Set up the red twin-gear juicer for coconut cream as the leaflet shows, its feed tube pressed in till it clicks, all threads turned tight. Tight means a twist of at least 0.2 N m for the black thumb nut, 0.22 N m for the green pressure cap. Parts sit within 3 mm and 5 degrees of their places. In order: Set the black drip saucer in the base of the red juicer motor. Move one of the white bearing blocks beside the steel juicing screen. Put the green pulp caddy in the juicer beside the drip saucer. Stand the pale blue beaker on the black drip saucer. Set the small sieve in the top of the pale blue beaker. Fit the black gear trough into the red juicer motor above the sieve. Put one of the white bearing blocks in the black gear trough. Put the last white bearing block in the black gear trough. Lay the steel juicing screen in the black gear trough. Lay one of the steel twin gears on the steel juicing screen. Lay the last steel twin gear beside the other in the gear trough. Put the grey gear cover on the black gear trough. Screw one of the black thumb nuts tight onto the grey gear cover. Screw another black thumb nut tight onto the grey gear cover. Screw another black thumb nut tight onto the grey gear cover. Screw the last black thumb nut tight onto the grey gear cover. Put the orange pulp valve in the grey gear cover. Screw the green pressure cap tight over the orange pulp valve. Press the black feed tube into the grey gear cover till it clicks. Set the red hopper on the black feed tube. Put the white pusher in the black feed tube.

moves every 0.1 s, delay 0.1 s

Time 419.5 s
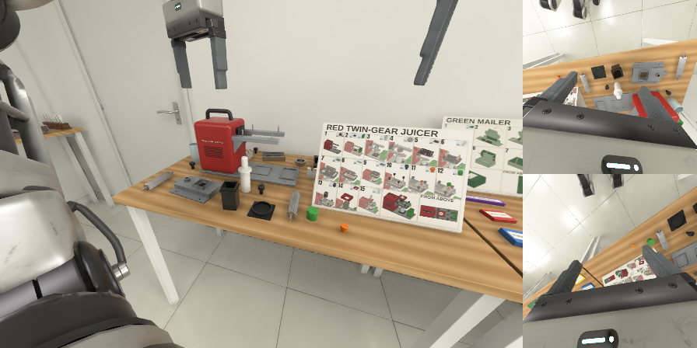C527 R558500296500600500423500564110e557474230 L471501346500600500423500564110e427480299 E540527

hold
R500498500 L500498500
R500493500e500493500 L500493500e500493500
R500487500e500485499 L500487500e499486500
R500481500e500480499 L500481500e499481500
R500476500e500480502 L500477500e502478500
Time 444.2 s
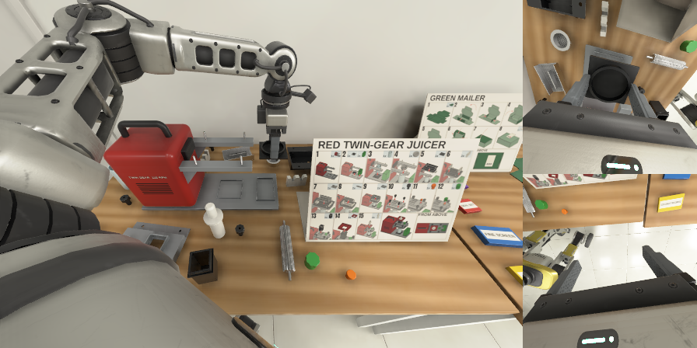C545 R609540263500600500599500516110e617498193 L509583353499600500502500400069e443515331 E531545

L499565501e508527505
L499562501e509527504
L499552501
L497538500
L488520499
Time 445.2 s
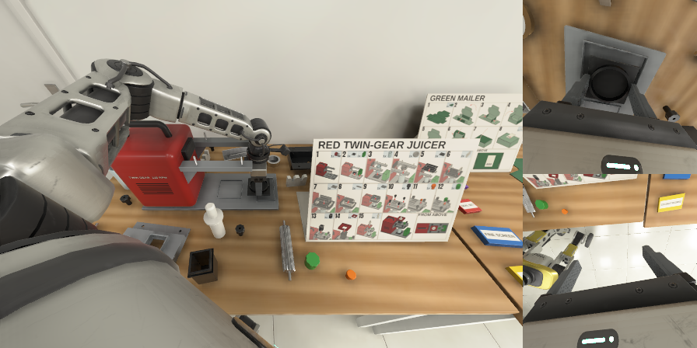C545 R609540263500600500599500516110e617498193 L494618353500600500502500400069e432528330 E531545

L461500500
L462501500
L466501499
L472500499
L483500500
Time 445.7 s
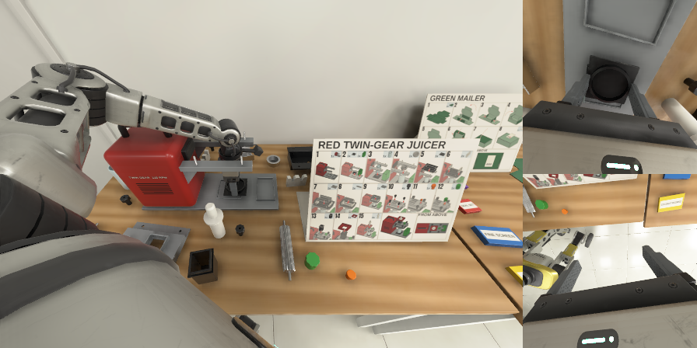C545 R609540263500600500599500516110e617498193 L474618352500600500502500400069e417529323 E531545

hold
hold
hold
hold
hold
hold
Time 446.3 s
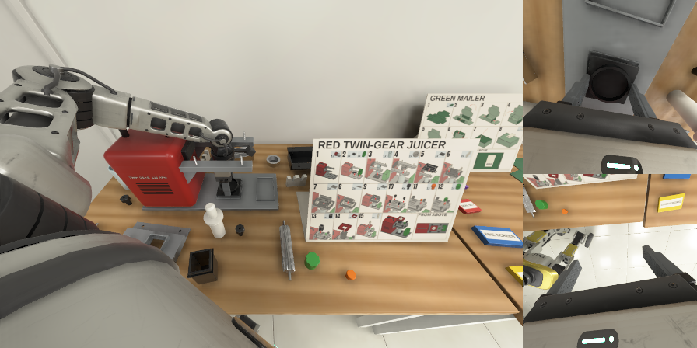C545 R609540263500600500599500516110e617498193 L472618352500600500502500400069e416529323 E531545

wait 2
L501501501500500499500
L501503502
L500505501
L500506500
L500505500
L500504500
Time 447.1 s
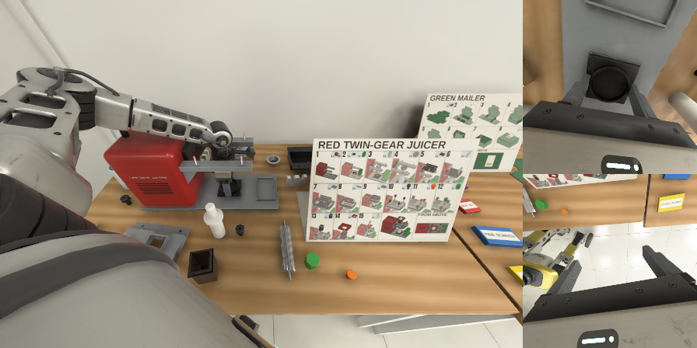C545 R609540263500600500599500516110e617498193 L472621353500600500502500400069e416530323 E531545

hold
L500501500
hold
hold
L500500500500500500513
hold
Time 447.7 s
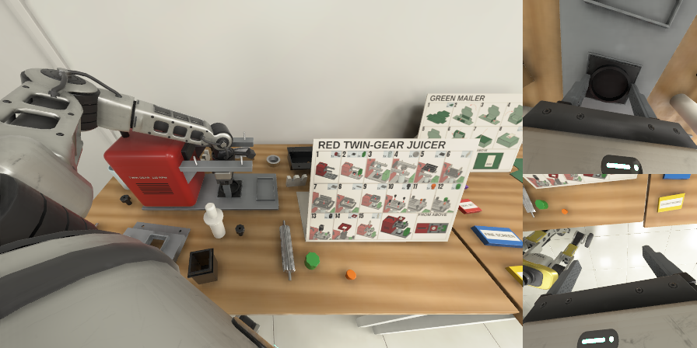C545 R609540263500600500599500516110e617498193 L472621353500600500502500400080e417530323 E531545

hold
hold
L500499500
L500497500
L503495500
L509496500
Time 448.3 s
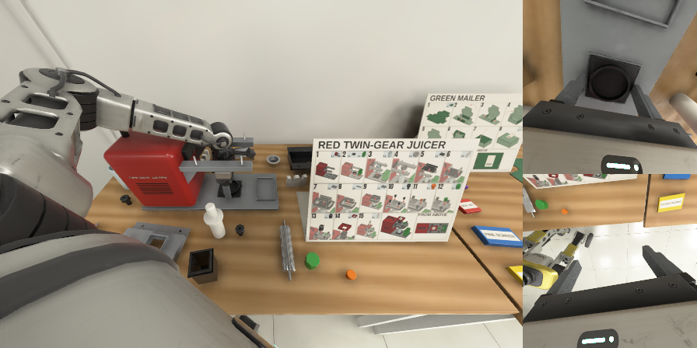C545 R609540263500600500599500516110e617498193 L472620353500600500502500400082e417530323 E531545

L520497500
L531498500
L539499500
L542499500
L543499501
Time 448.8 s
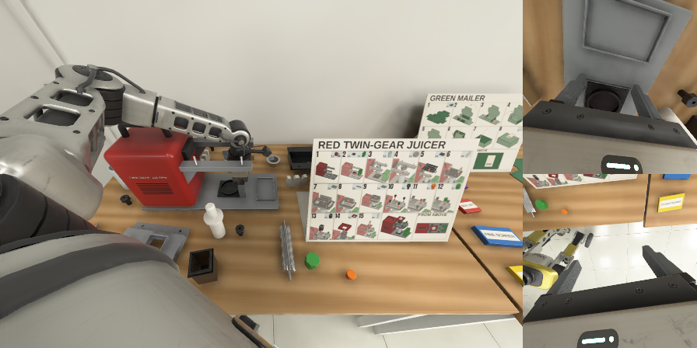C545 R609540263500600500599500516110e617498193 L489619353500600500502500400082e430530329 E531545

L543500500
L541500500
L536500500
L526495501
L512486502
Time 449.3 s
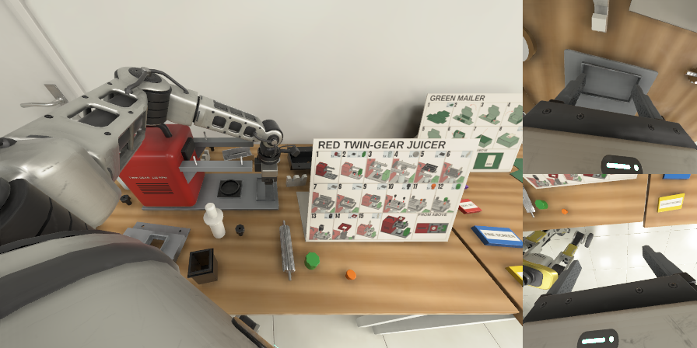C545 R609541263500600500599500516110e617498193 L509619353500600500502500400082e447532333 E531545

L506476508500500499500
L507470519500499499500
L512465529500497500460
L518461532500496500460
L525458525500496500460
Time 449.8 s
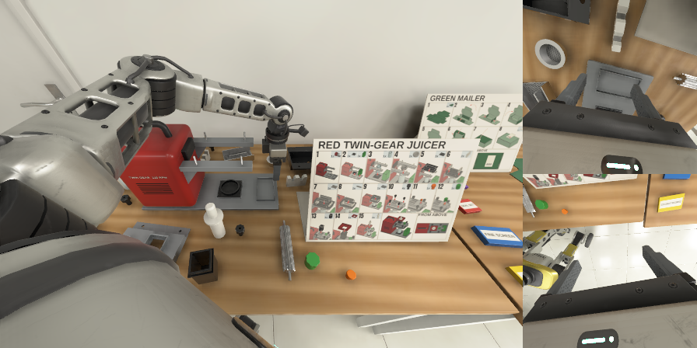C545 R609540263500600500599500516110e617498193 L516599366501600500506500400042e452526334 E531545

L530457511500496501487
L533460499500496501500
L533469489501496500500
L527488487
L518510490500499500500
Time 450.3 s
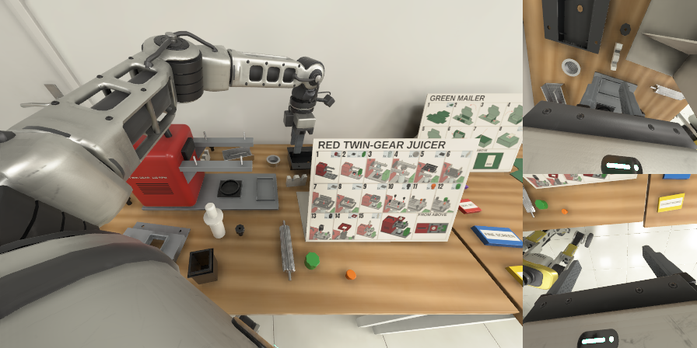C545 R609540263500600500599500516110e617498193 L531584364500600500512500401035e466520332 E531545

L510531495e512512499
L505547498500499500500
L502549499
L500541500
L500526500
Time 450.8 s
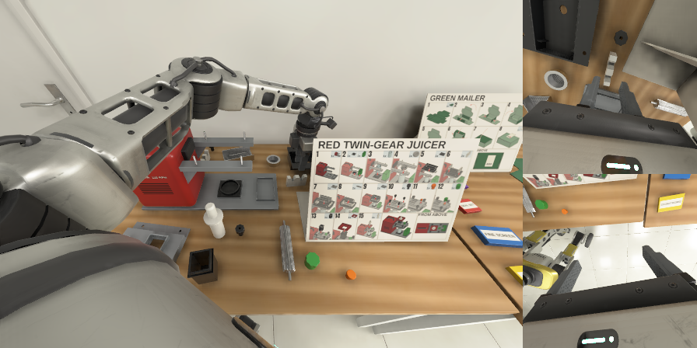C545 R609540263500600500599500516110e617498193 L534607362500600500513500401035e472530332 E531545

L500511500
hold
hold
hold
hold
L500508500
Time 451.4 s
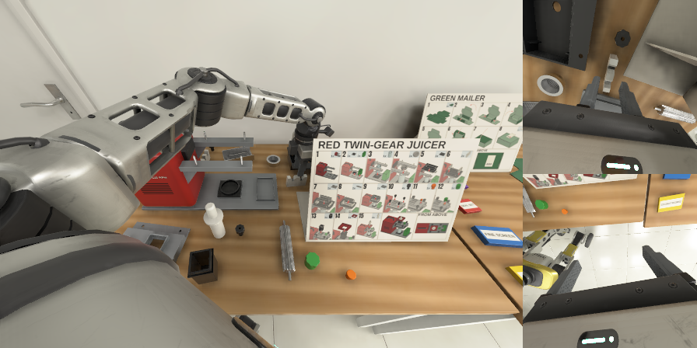C545 R609540263500600500599500516110e617498193 L534608362500600500513500401035e472532332 E531545

L500516500
L500520500
L499519500
L500519500
L500518500
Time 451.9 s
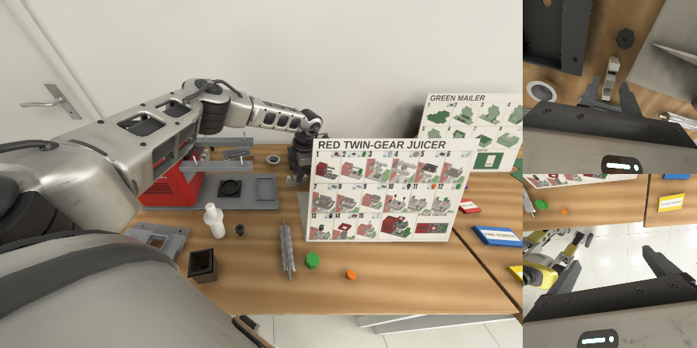C545 R609540263500600500599500516110e617498193 L534619362500600500513500401035e474537331 E531545

L500513500
L500506500
L500502500
hold
L500500500500500500464
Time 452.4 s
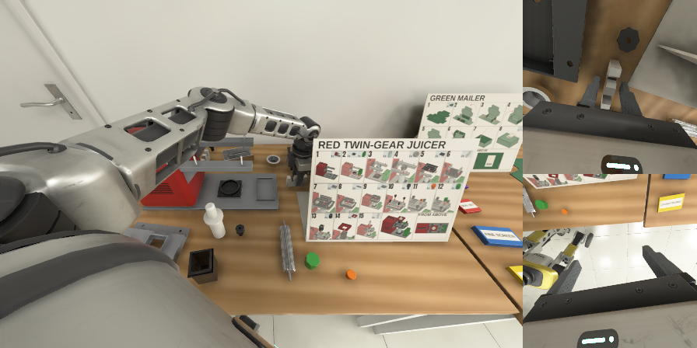C545 R609540263500600500599500516110e617498193 L534621362500600500513500401035e475539330 E531545

hold
hold
hold
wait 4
L500486500
L500471500
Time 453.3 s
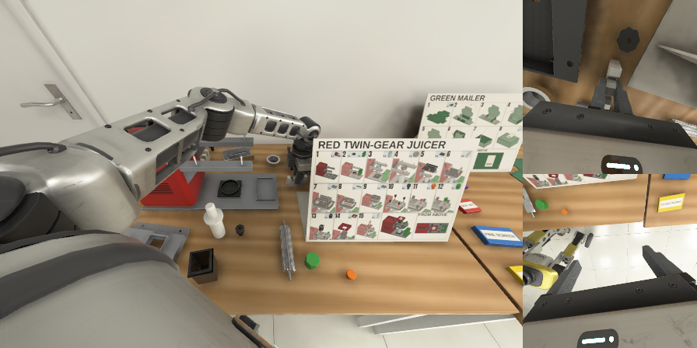C545 R609540263500600500599500516110e617498193 L534619362500600500513500401015e474538331 E531545

L500454501
L500445500
L499440501
L497444503500499500500
L494458511500496500500
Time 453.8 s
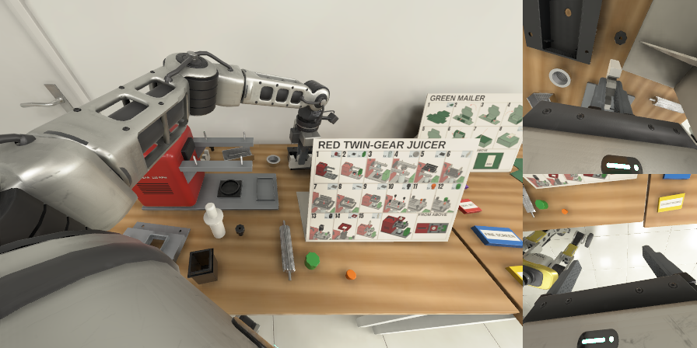C545 R609540263500600500599500516110e617498193 L533591363501600501514500401015e469523332 E531545

L490475520499493501500
L484494533499488501500
L477507542500483500500
L467517543501478500500
L458520538501475500500
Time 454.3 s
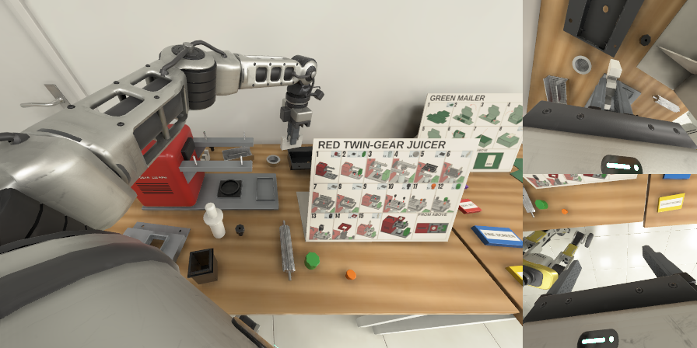C545 R609540263500600500599500516110e617498193 L522588380500600500539500408015e469525332 E531545

L449521526501475500500e474506506
L446521514501477500500
L450524505500481500500
L458531500500486500500
L473541500500491500500
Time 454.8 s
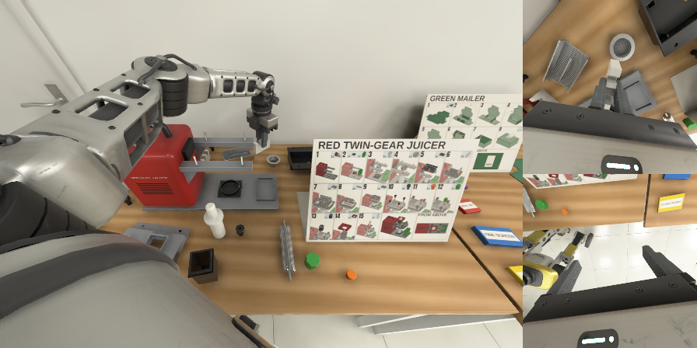C545 R609541263500600500599500516110e617498193 L496602387500600500571500429015e452529334 E531545

L486548500500496500500
L495544500
L499534500
L500518500
hold
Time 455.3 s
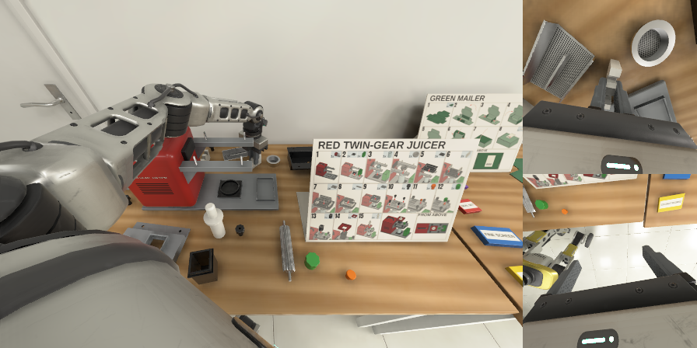C545 R609541263500600500599500516110e617498193 L493622387500600500573500432015e453540333 E531545

hold
L500500500500499500511
hold
L500500500500500500500
hold
L500498500
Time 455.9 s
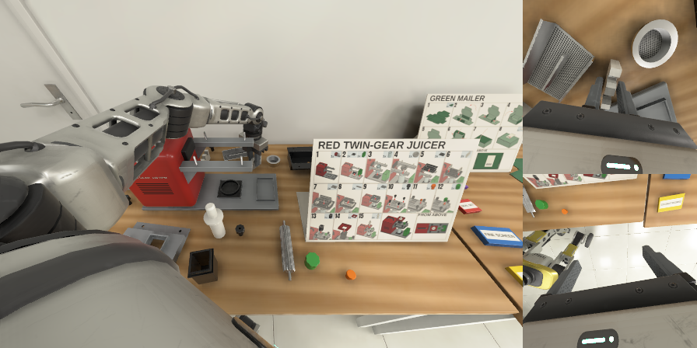C545 R609541263500600500599500516110e617498193 L493622387500600500574500432026e453540333 E531545

L500486500
L499473500500499500500
L495463500500494500500
L489457501500488500540
L481450501500482500540
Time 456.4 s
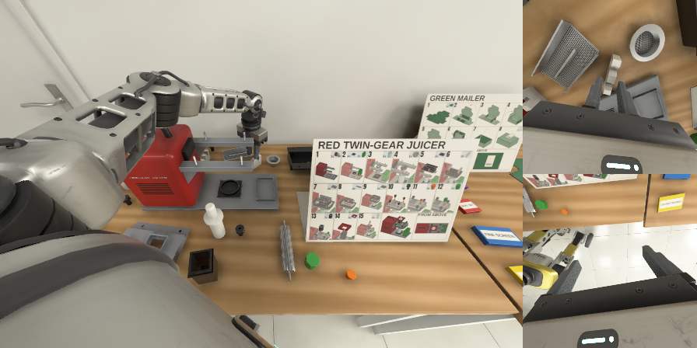C545 R609541263500600500599500516110e617498193 L490607388500600501579500439031e447531333 E531545

L476445501499477500540
L474443501499474500520
L474443501500472500500e480471493
L473443501500472500500e481473491
L473443502499472500500
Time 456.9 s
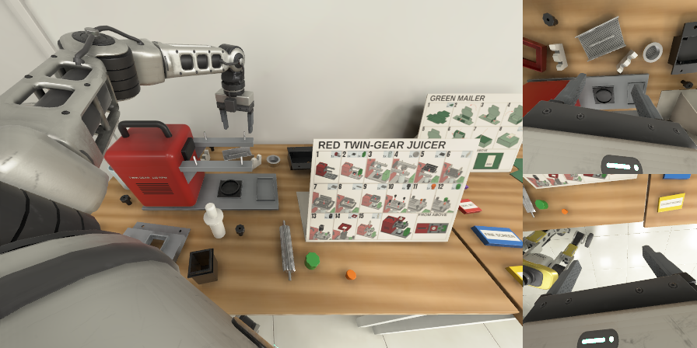C545 R609541263500600500599500516110e617498193 L476576388500600501599500483082e434516329 E531545

L472444502499472500500
L471444502500472501500
L469445502500474501500
L469449501500476500500
L474459501500480500500
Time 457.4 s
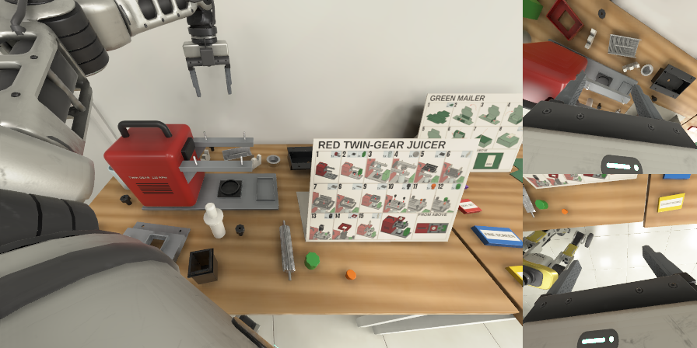C545 R609540263500600500599500516110e617498193 L460546389500600501595500533082e429506325 E531545

L481470501499485501500
L490484501499492501500
hold
hold
L500500500500500500500
hold
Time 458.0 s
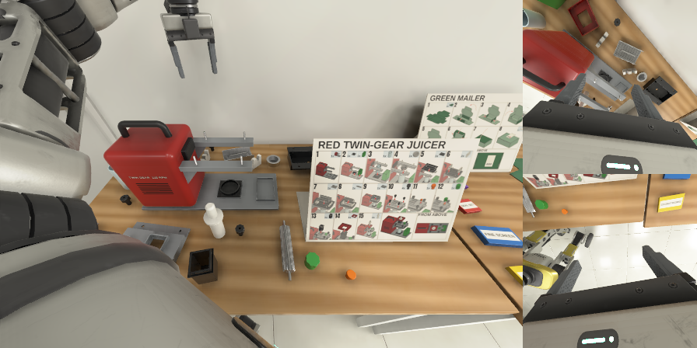C545 R609540263500600500599500516110e617498193 L455538389500600500589500546082e430503325 E531545

B499500495
B496500486
B494500475
L501500499 B491500464
R501500499 L502500500 B489501455
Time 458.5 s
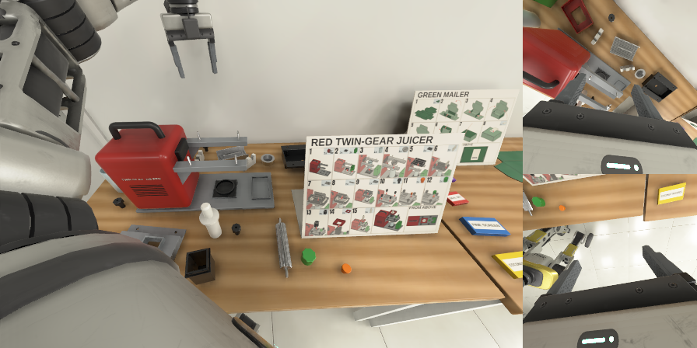C545 R609540263500600500599500516110e618498195 L455538389500600500589500546082e429503324 E531545

B487501446
B485501439
R500500499 B484501433
L501500500 B483501428
B482501423
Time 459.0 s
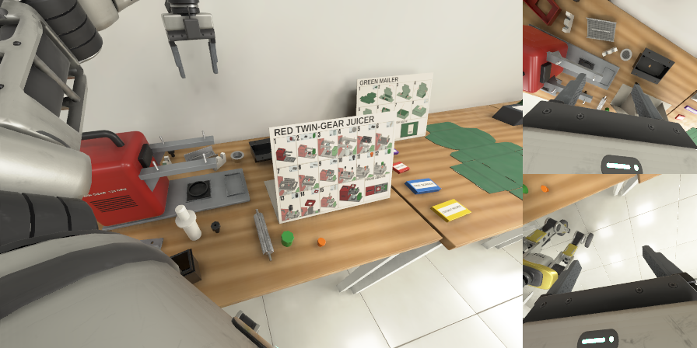C545 R609540263500600500599500516110e618498197 L456538389500600500589500546082e428503324 E531545

B481501421
R500500499 B480501420
B480502420
B481502421
B482501425
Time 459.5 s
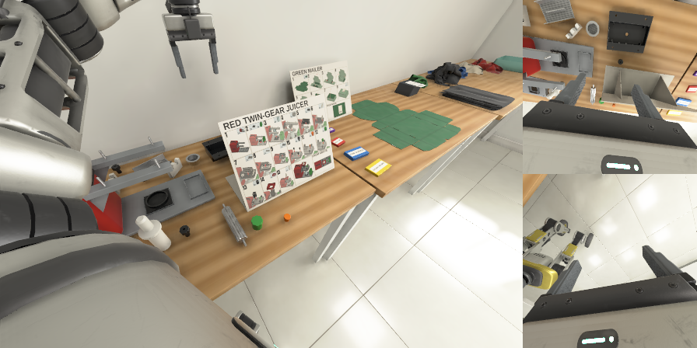C545 R609540263500600500599500516110e618498197 L456538389500600500589500546082e429503324 E531545

B484501430
B485501435
L499500500 B486501442
B488500450
R500500501 B490500459
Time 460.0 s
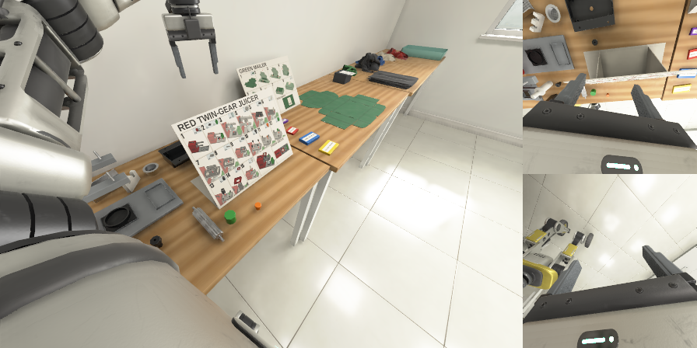C545 R609541263500600500599500516110e617498192 L456538389500600500589500546082e431503325 E531545

B492500468
R499500501 L499501500 B495501478
L498500500 B498500489
R499500502 L498500501 B496500501
B487500515
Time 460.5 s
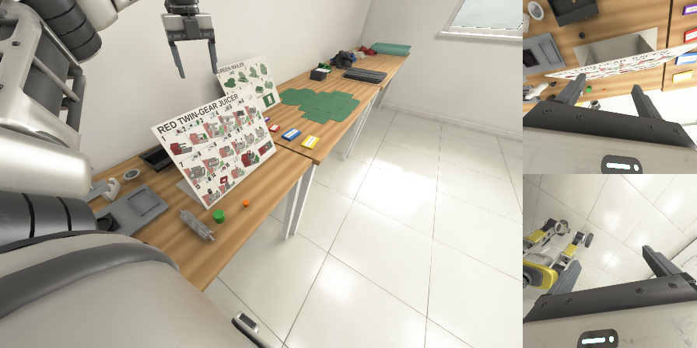C545 R609541263500600500599500516110e617498192 L455538389499600500589501546082e431503325 E531545

B474499530
L496499497 B461498544
R498498499 B451498555
B444497563
L499500500 B439496569
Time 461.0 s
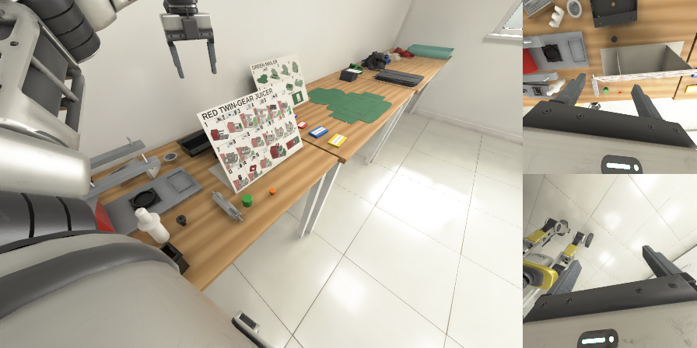C545 R609540264500600500599500516110e617498193 L455538389500600500589500546082e430503324 E531545

L499499499 B436496572
R500500499 B436496572
B440496569
B446496562
B454497552
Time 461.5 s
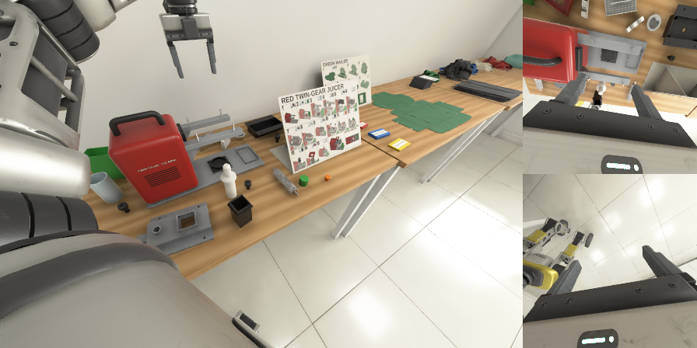C545 R609540264500600500599500516110e617498193 L455538389500600500589500546082e430504325 E531545

B465499541
R501501500 L502501501 B477500527
L503502502 B490500513
R503501500 L504501502 B504500509
B518500519
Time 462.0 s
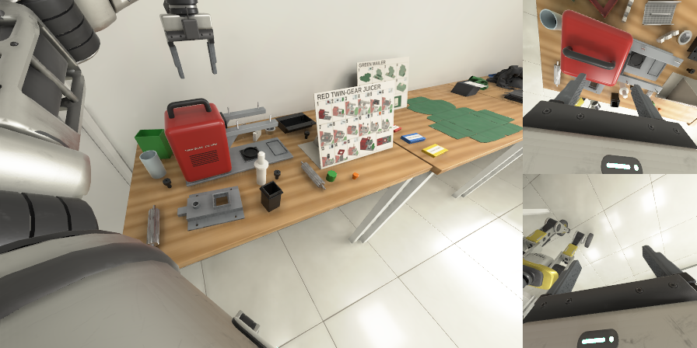C545 R609540263500600500599500516110e616498192 L455537389500600500589500546082e430504325 E531545

R501501502 B532501535
L498502502 B544502550
R499500503 B553503560
L499501501 B558504566
R500500502 B560504569
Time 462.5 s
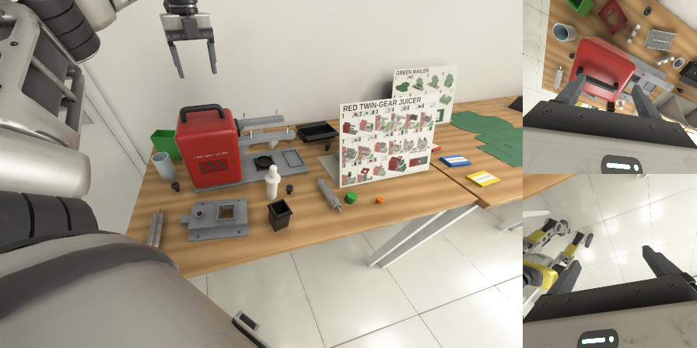C545 R609540264500600500599500516110e617498193 L455538389500600500589500546082e430504325 E531545

B558504567
R499500500 B552503560
B543502549
B531501536
L500499498 B517501521
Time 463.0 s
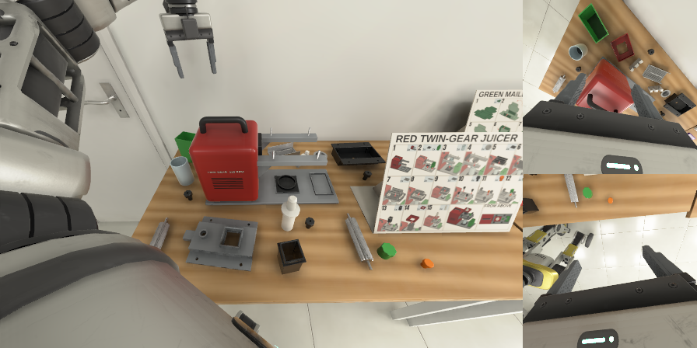C545 R609541264500600499599500516110e617498193 L455538389500600500589500546082e430503324 E531545

R500499497 L501499498
hold
L501499499
hold
hold
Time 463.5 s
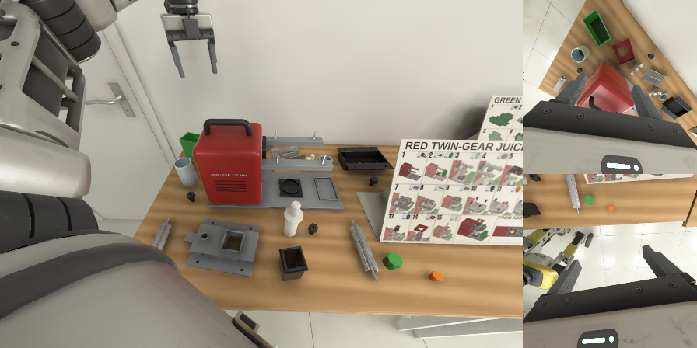C545 R609540263500600500599500516110e617498193 L455538389500600500589500546082e430503325 E531545

hold
hold
hold
L492513503500493500500
L483528507500485500500
L474544510500477500500
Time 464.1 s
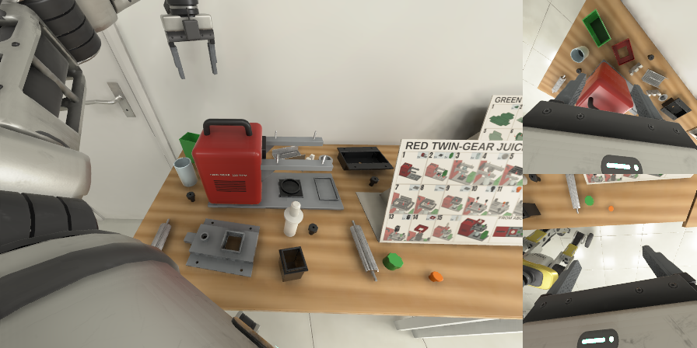C545 R609540263500600500599500516110e617498193 L452544391500600500583500555082e428506325 E531545

L470553512500472500500
L470558512500470500500
L472560511500471500500
L473560510501474500500
L476557509501478500500
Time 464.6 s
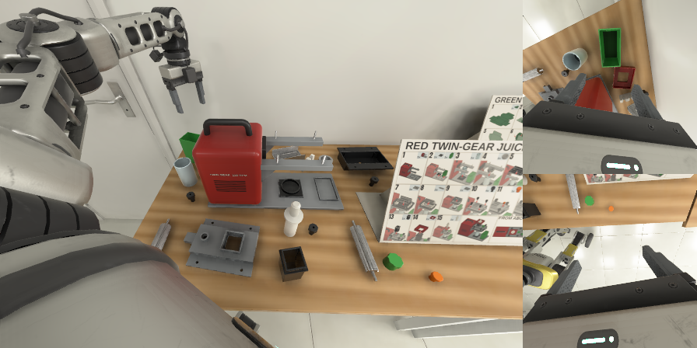C545 R609540263500600500599500516110e617498193 L436575396500600500545501589082e423519326 E531545

L483547506500486500500
L493535504500494500500
L498519501501498500500
hold
hold
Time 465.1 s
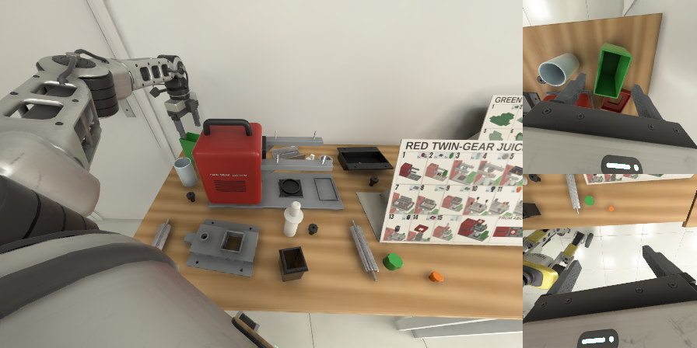C545 R609540263500600500599500516110e617498193 L432591398500600500532500595082e423526327 E531545

hold
hold
L501508502500501500500
L501515502
L501518501
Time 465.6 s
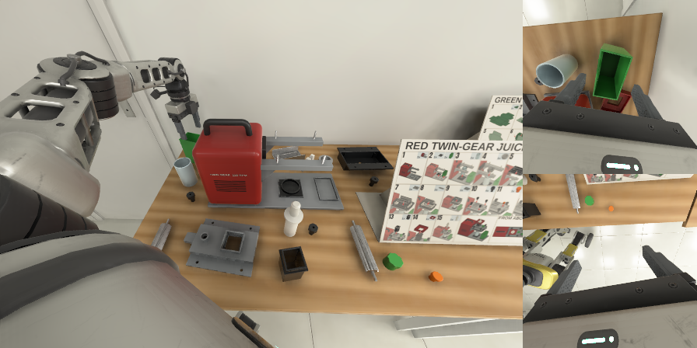C545 R609540263500600500599500516110e617498193 L432594398500600500533500595082e425528327 E531545

L501517501
L501516500
L500515500
L499511500
L500506500
